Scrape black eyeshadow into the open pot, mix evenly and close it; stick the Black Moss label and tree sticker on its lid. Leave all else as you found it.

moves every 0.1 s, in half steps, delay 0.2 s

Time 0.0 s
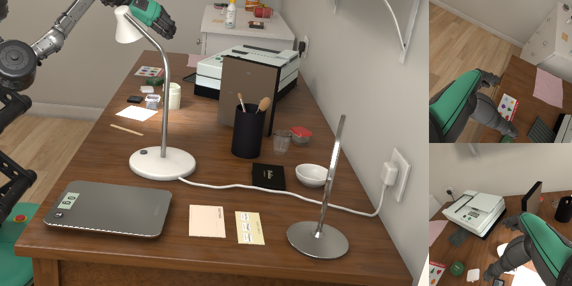C524 R459565609509568573598505483096t515488623i521606624m504606625r487607622l472604602e391576518 L419557707576564512547459422096t515512623i521394624m504394625r487393622l472396602e324549713

hold
B500504500
B500515500
B500527500
B500534500
B500534500
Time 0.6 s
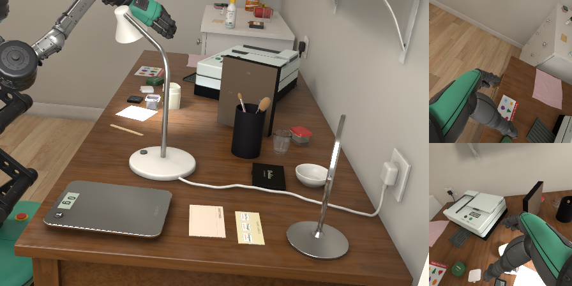C524 R459565612509568573598506483096t515488623i521606624m504606625r487607622l472604602e391576521 L419556709576564513547460421096t515512623i521394624m504394625r487393622l472396602e324549716

B500527500
B500514500
hold
R500498488
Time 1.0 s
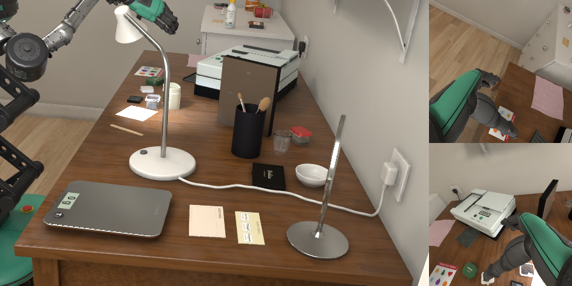C524 R460565628509569572598505483096t515488623i521606624m504606625r487607622l472604602e391576534 L419558725576564512547459422096t515512623i521394624m504394625r487393622l472396602e325549730

hold
hold
hold
hold
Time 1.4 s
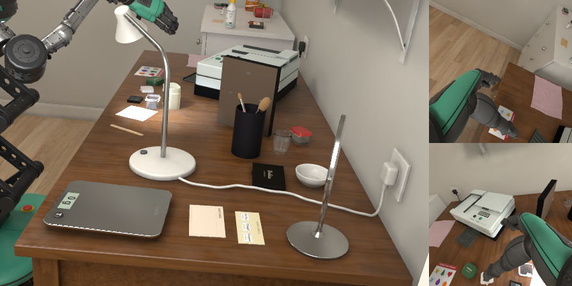C524 R460565626509568573598506483096t515488623i521606624m504606625r487607622l472604602e391576535 L419557724576564512547459422096t515512623i521394624m504394625r487393622l472396602e325549731

hold
hold
L501500498
L502504497497502501500
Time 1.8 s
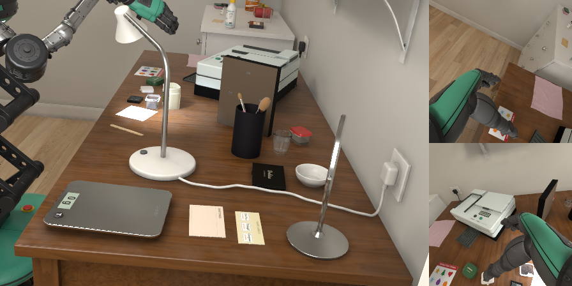C524 R460565627509568573598506483096t515488623i521606624m504606625r487607622l472604602e391576535 L419557724576564512547459422096t515512623i521394624m504394625r487393622l472396602e325549731

L503510490495506501500
L506514482489510503500
L509518473486512504500
L510524467484516504500
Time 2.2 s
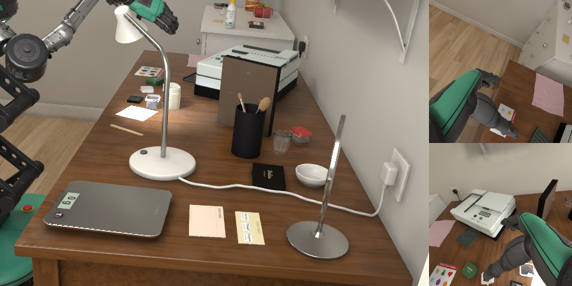C524 R460565627509568573598506483096t515488623i521606624m504606625r487607622l472604602e391576535 L420559722576565508545457422096t515512623i521394624m504394625r487393622l472396602e325549731

L511528458478520506500
L510530450474522506500
L509530440469522505500e498504499
L508528431466524503500e496500500
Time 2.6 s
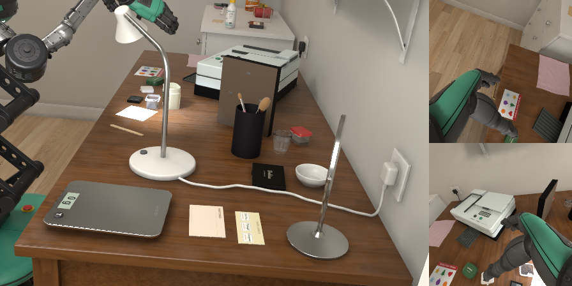C524 R460565627509568573598506483096t515488623i521606624m504606625r487607622l472604602e391576535 L422564713573568489537448423096t515512623i521394624m504394625r487393622l472396602e325550730

L507526423461526503500
L504522417457528503500
L501512410451528502500
L499502405446526501500e497510498
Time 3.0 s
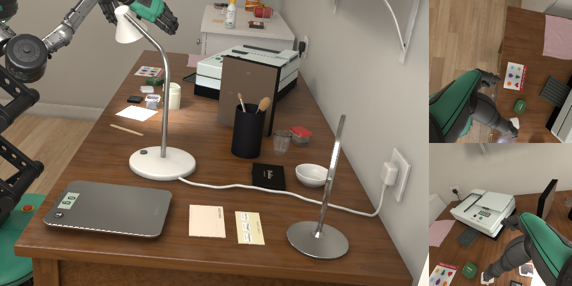C524 R460565627509568573598506483096t515488623i521606624m504606625r487607622l472604602e391577535 L424571696566563458525429434096t515512623i521394624m504394625r487393622l472396602e325550730

L499490402441524498500e497504498
L496476403437522496500e498506496
L496464407435518497500e498512496
L499448417430512497500e498512496
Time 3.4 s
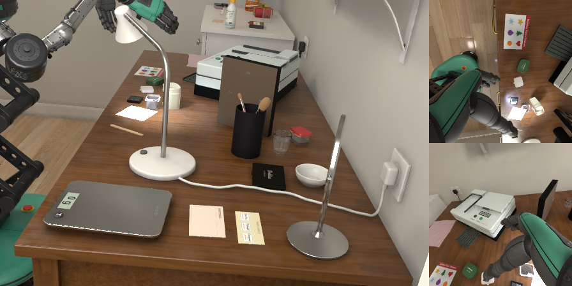C524 R460565627509568573598505483096t515488623i521606624m504606625r487607622l472604602e391576535 L423570677556543429517410459096t515512623i521394624m504394625r487393622l472396602e325552730

L504434429427508495500e498512496
L510424446424502496500e499514495
L518416464422494499500e499514495
L527414485423488502500e499514495
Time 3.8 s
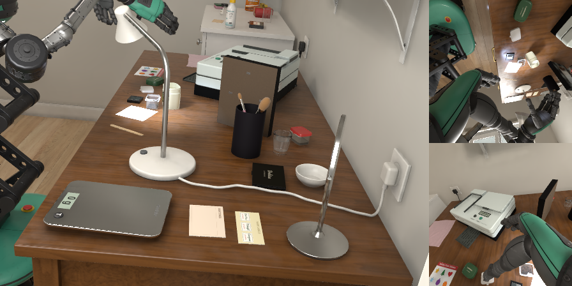C524 R460565627509568572598506483096t515488623i521606624m504606625r487607622l472604602e391576535 L423556656548493413512402514096t515512623i521394624m504394625r487393622l472396602e325554729

L537418508424482505500e500514496
L546426529423474509500e500516493
L555442548424470516500e499518495
L562460565427466523500e500518493
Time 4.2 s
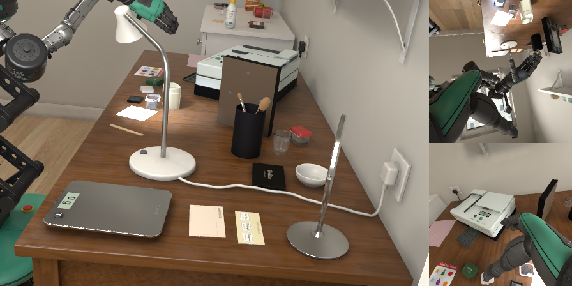C524 R460565627509568573598505483096t515488623i521606624m504606625r487607622l472604602e391576535 L429538654555454431511422561096t515512623i521394624m504394625r487393622l472396602e325557728

L565486576432464530500e500516493
L565514584435464537500e500514493
L562542584440464544500e500516493
L558568580445464551500e500516493
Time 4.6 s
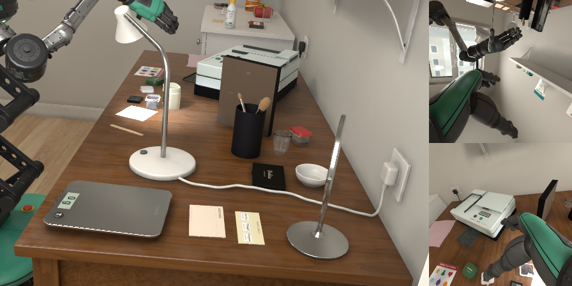C524 R460565627509568573598505483096t515488623i521606624m504606625r487607622l472604602e391576535 L445528671579441483500472596096t515512623i521394624m504394625r487393622l472396602e325560727

L552586574448468555500e501518494
L540598567451472557500e504518493
L530604556456476560500e505520491
L517602542458482561500e507518492
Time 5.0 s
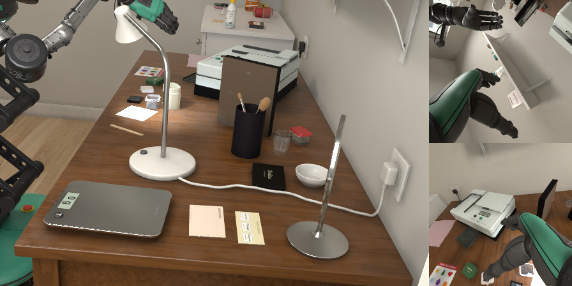C524 R460565627509568572598506483096t515488623i521606624m504606625r487607622l472604602e391576535 L458545689595478523479509597096t515512623i521394624m504394625r487393622l472396602e326563726

L505598524458490561500e509518492
L494592506459498559500e511518493
L486582485461506556500e511518493
L475572467463514552500e512518491
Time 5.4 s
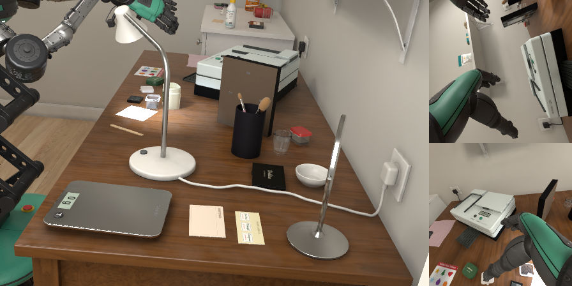C524 R460565627509568573598505483096t515488623i521606624m504606625r487607622l472604602e391576535 L462569698590530532460524589096t515512623i521394624m504394625r487393622l472396602e328567724

L467556453463520548500e513514494
L459540442463526544500e513512494
L455524437464530539500e513514494
L453510434462532534500
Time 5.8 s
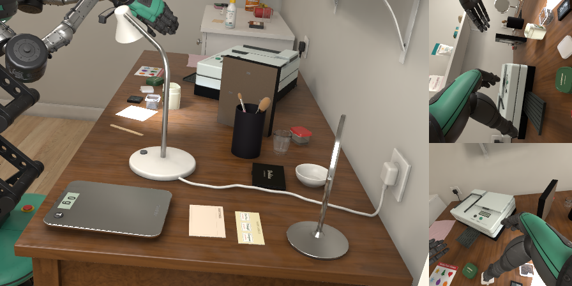C524 R460565627509568573598506483096t515488623i521606624m504606625r487607622l472604602e391576535 L455585689573568509460532586096t515512623i521394624m504394625r487393622l472396602e330570723

L450502434462536529500
L446492437465538524500
L443488442466536520500e507508495
L443484447468534516500e505506496
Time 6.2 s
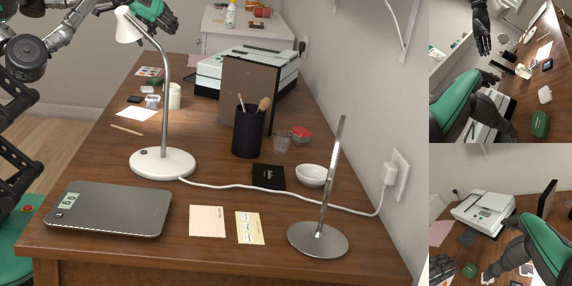C524 R460565627509568573598506483096t515488623i521606624m504606625r487607622l472604602e391576535 L444588673552581472473547584096t515512623i521394624m504394625r487393622l472396602e333574721

L445480452469534514500e506508494
L448478458470532513500e507510492
L453476469472528509500e504508493
L457478475474526506500e503508495
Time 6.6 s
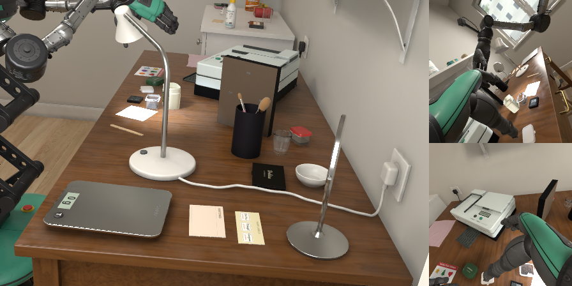C524 R460565627509568573598505483096t515488623i521606624m504606625r487607622l472604602e391576535 L430584661531576442488563576096t515512623i521394624m504394625r487393622l472396602e334576719

L463478481476522505500e503506495
L470480485479518504500e503506495
L475482488483516502500e504504498
L479488493487512502500e503504499
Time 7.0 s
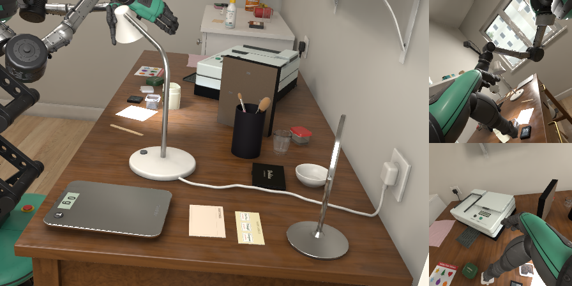C524 R460565627509568573598506483096t515488623i521606624m504606625r487607622l472604602e391576535 L421579655515564425497576565096t515512623i521394624m504394625r487393622l472396602e334577718

L486490496492508502500e503502499
L492492498495506501500
hold
hold
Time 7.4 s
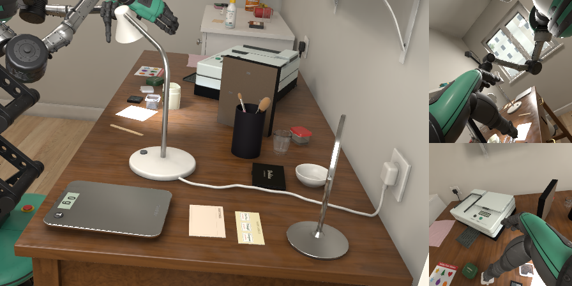C524 R460565627509568572598506483096t515488623i521606624m504606625r487607622l472604602e392577535 L417576653509558419501581558096t515512623i521394624m504394625r487393622l472396602e334578718

hold
Ri499500500m500496500
Ri497500500m500476497r500484501l500495502
Ri496500500m501450480r500456492l502471507
Ri495500500m502446456r502438465l506442491
Rm502467457r503453448l507442463
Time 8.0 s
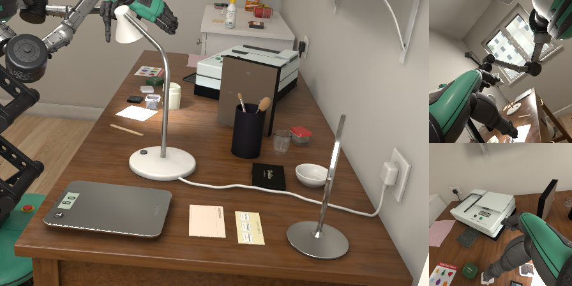C524 R460565627509568573598506483096t515488623i521606624m504603625r487606622l472604602e392576535 L416576653507557418502582557096t515512623i521394624m504394625r487393622l472396602e335578718

Rm501488474r502480458l505468455
Rr501497481l501493468
Rm500499495l500500490
Rr500500498l501500498
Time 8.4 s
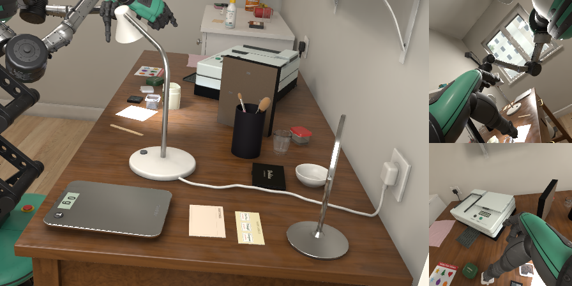C524 R460565627509568573598506483072t515488623i515605624m506545579r490540574l479537573e392576535 L416576653507557418502582557096t515512623i521394624m504394625r487393622l472396602e335578718

Rr500500498l501500498
Rr500500498
Rr500500498 Li501500500r500505501
Rl500501499 Lm501500500r500528499l501515506
Rr500501499 Li502500500m502500500r501560477l505546502
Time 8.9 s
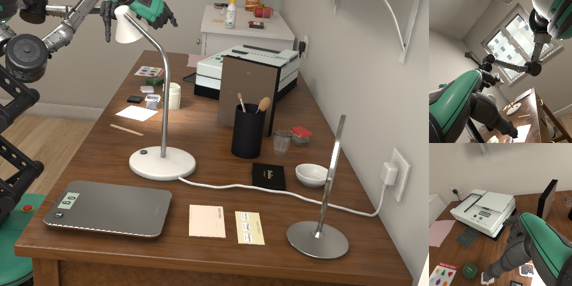C524 R460565627509568573598506483072t515488623i515605624m506544574r490539568l479538561e392576535 L416576653507557418502582557096t515512623i521394624m504394625r487393622l472396602e335578718

Lr502558452l507563477
Lr505532448l506546454
Lr503507469l504518458
Lr500500490l500499481
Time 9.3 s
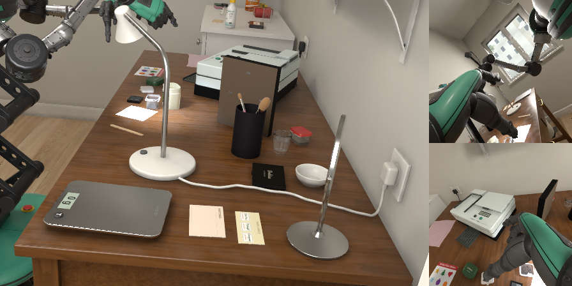C524 R460565627509568573598506483072t515488623i515605624m506544574r490540567l479539560e392576535 L416576653507557418502582557096t515512623i523394624m505394625r486442610l473430608e335578718

Lr500500498l501500496
Lr499500498l501499497
hold
R486510492498498499500 L499506481t500495501i501508501m500505500
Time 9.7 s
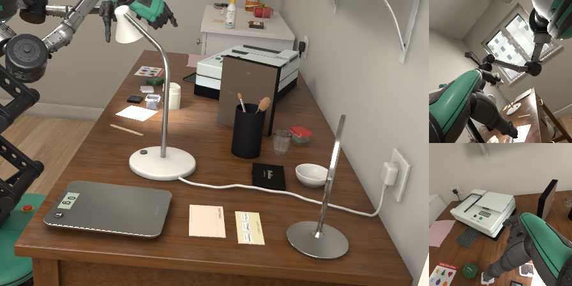C524 R460565627509568573598506483072t515488623i515605624m506544574r490540566l479539560e392576535 L416576653507557418502582557096t515512623i523394624m506394625r490460568l478461562e335578718

R456534477495492497500 L497520445t500490501i501514501m500511500
R433554464491488495500 L497530417t500489501i500514501m500512500e506520482
R424558459491486495500 L496532407t500487500i500512500m500512500e508522482
R425558457491486495500 L495532409t500488500i500511500m500512500e510524478
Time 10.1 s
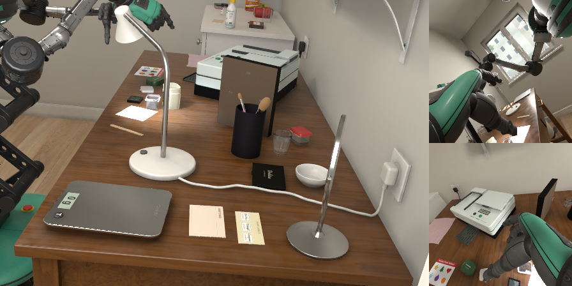C524 R456568625508570571599504485072t515488623i515605624m506544574r490540566l479539560e388579532 L416578648507557418502582557091t515507624i524403626m506399625r490460566l479461560e335580716

R431560456490486497500 L495532409t500488500i500511500m500512500e511528472
R439554453490484494500 L496532410t500487500i500511500m500512500e515528470
R448550450488480493500 L496532407t500488500i500512500m500512500e516530468
R459546447485476494500 L496532407t500490500i500512500m500512500e516530463
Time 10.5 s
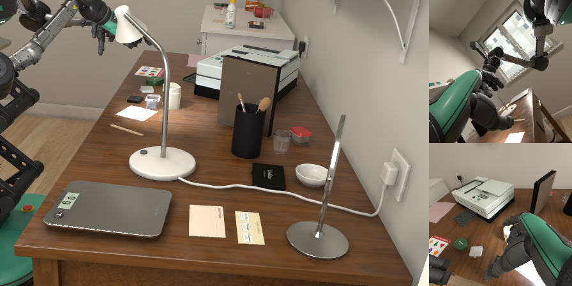C524 R439581615504574567600500495072t515488623i515605624m506544574r490540566l479539560e375584517 L415585628507557418502582557060t515492624i524418626m506415625r490460566l479461559e338585711

R470540444483472493500 L495532409t500491500i500506500m500511500e518530460
R477536443483470490500 L496534410t500492500i500504500m500505500e519530455
R481536441481470489500t503498500 L497534408t500497500m500503501e518530453
R482534439480470491500t505498500 L497526425m500499501e516522461
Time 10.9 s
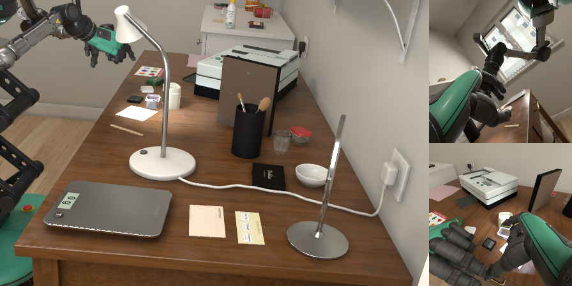C524 R430592603497581559599494513071t513489623i515605624m506544574r490540566l479539560e364579502 L414592608507557418502582557032t515478624i524432626m506431625r490460566l479461559e342592703

R482536439480472491500 L497512461t500495499i499504499m500501500
R485536438480472491500t505498500 Lt500498500i500501500m500498501
R486534436480472491500t501500500 Li500499500
R492532438481470489500t499500500
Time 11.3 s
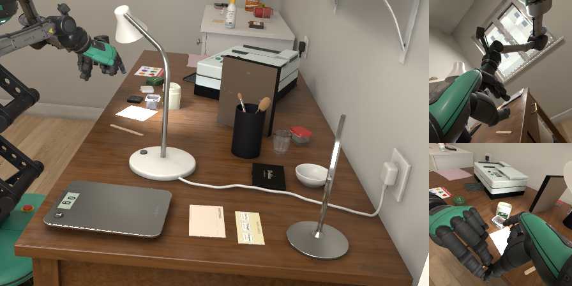C524 R426600589493589545593490536072t515488623i515605624m506544574r490540566l479539560e357568490 L413598593507557418502582557025t515474624i524434626m506434625r490460566l479461559e346596695

R498534443483470490500 L500500500i500499500
R508532447482472492500t499506502i500489502
R516528452480472491500t499511501i500484500
R527526458483474490500t499512501i500484496
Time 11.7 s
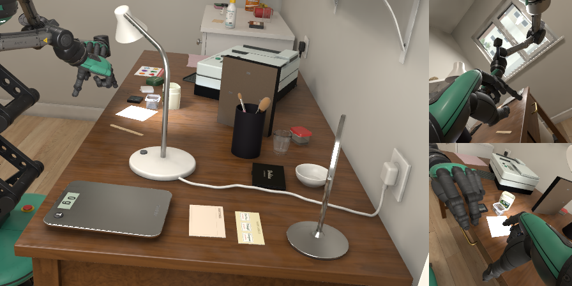C524 R424607575492595530582489556072t516487623i515605624m506544574r490540566l479539560e352559484 L413598593508557418502582557024t515473624i524433626m506434626r490460566l479461559e346596695

R538524462486478492500t500511500i500488489
R552522465488480493500t500509496i501489484
R563520471488482493500t500510490i501490488
R571518476488482493500t500512483i501490493
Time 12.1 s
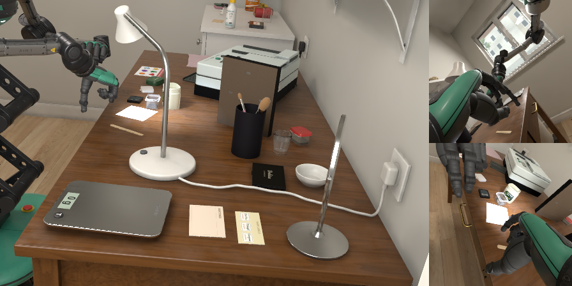C524 R428613566493598518570492571051t515499625i515587622m506544574r490540566l479539560e354558484 L413598593508557418502582557024t515473624i524434626m506434626r490460566l479461559e346596695

R576516479488482493500t501510486i501490499
R577516482488482493500t501510492i501495500
R577516482486482492500t501509497i500495500
R564512486490486494500t501511499i500496500
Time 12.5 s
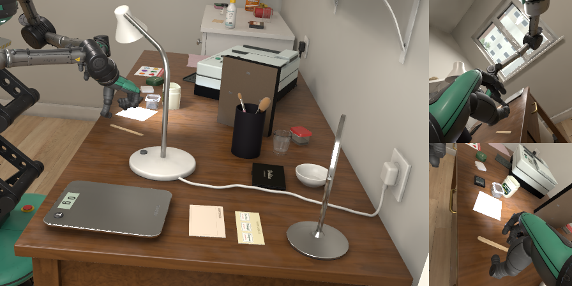C524 R445618559496600507558496582027t516515609i517571608m506544574r490540566l479539560e363564491 L413598593508557418502582557024t515473624i524434626m506434626r490460566l479461559e346596695

R532504493495494497500t500503499i501494498m500500499r500500499l500500499
Rt500496500i500498500m500499500
R498498499499500497500t500499500
Rt501503500m500500501
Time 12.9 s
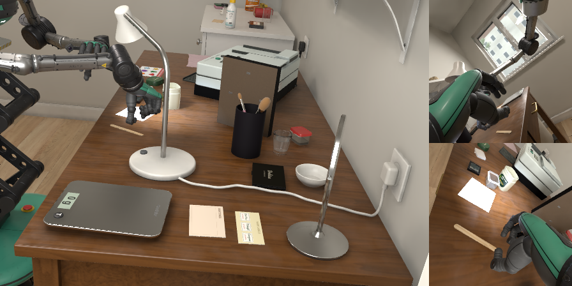C524 R457621555499600500549500587014t517526606i517566608m506544574r490540566l479539560e373567498 L413598593508557418502582557024t515473624i524434626m506434626r490460566l479461559e346596695

R500500500l500500501
Ri500497499
R500502500t500501500i500499500
R500520500t500504499i501496498m500500499l500500499
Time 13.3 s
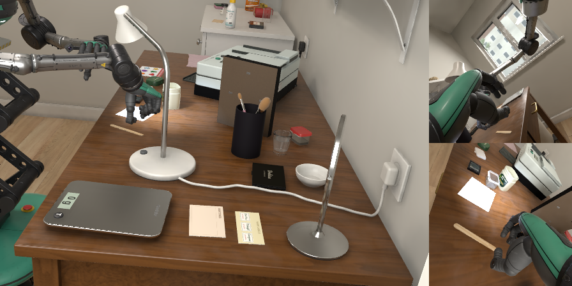C524 R457621555500600500549500587013t517526606i517565608m506543574r490540566l479539559e373567498 L413598593508557418502582557024t515473624i524434626m506434626r490460566l479461559e346596695

R500540500500502500500t500501500i500501500m500501500l501500500
R503542499
R503532499m500500501r500500501
R500522500e502500501
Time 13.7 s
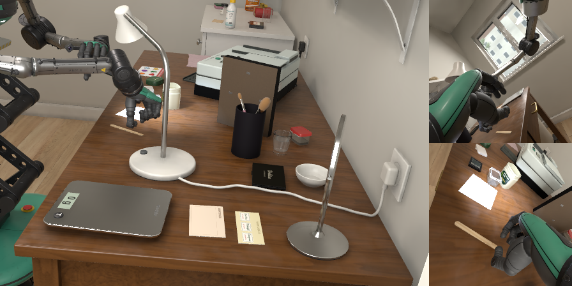C524 R457625555500600500549500587009t518529606i518563607m506543574r490540566l479539559e373569499 L413598593508557418502582557024t515473624i524434626m506434626r490460566l479461559e346596695

R500514500
R500510500
R499510502
hold
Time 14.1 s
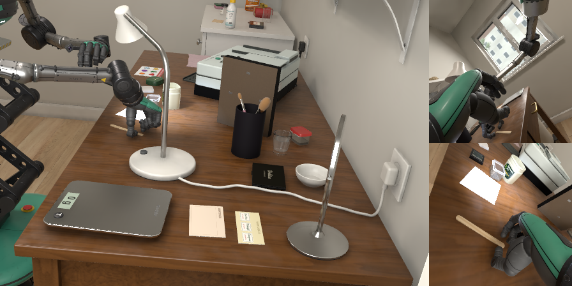C524 R458631555500600500550500587011t518528606i518565608m506544575r490540566l479539560e373570500 L413598593508557418502582557024t515473624i524434626m506434626r490460566l479461559e346596695

R498508499
Rt500500501
Ri499501501
Rt500502501i500499501
R498504499t500505501i500496501
R498500499
Rt500504500i500495500
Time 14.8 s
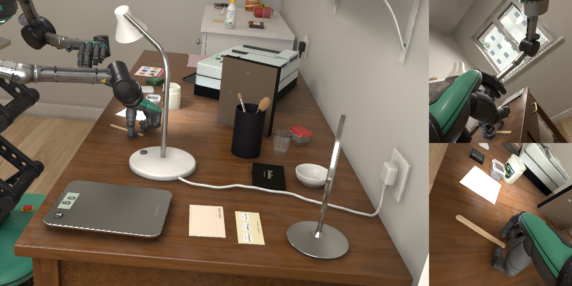C524 R458631555500600500550500587010t517529606i518565607m506543575r490540566l479539560e373570500 L413598593508557418502582557024t515473624i524434626m506434626r490460566l479461559e346596695

R500500500i500495500
Ri501495500
Rt500502500i500495500
Rt500503500i500495500
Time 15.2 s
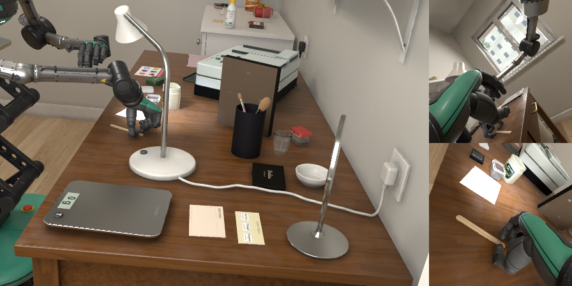C524 R458631555500600500550500587002t517534606i518559608m506543575r490540566l479539560e373570500 L413598593508557418502582557024t515473624i524434626m506434626r490460566l479461559e346596695

Rt500503500i500495500
Rt500500499i500499499m500500499r500500499l500500499
Rt501503497i501497497m500500497r500500497l500500498
Rl500500497
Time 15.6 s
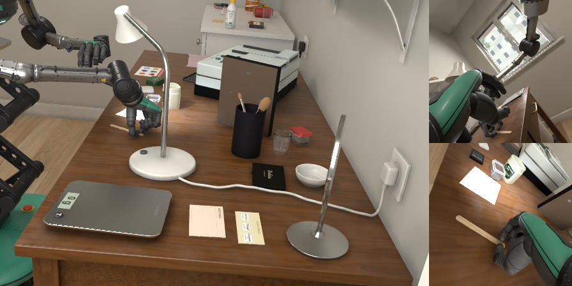C524 R458631555500600500550500587000t517535607i519556608m506543575r490540566l479539560e373570500 L413598593508557418502582557024t515473624i524434626m506434626r490460566l479461559e346596695

Rt501505498i501496498m500500497r500500497
Rm500500497r500500497l500500497
Rm500500497r500500497
Rt500504498m500500497r500500497l500501498
